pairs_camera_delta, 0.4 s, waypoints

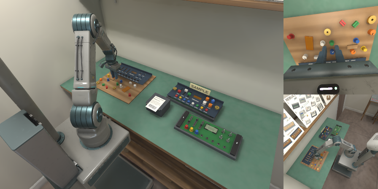R -200 -132 1197, 6 72 69, -80 -38 47, 23. Base. Camera 820, -6 -72 -69

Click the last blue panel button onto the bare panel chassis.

position x=-71 y=-29 z=+65 rotation rx=+0.3 ry=-0.1 rz=+0.0 | base forward=+0 left=+0 turn_left=+0.0
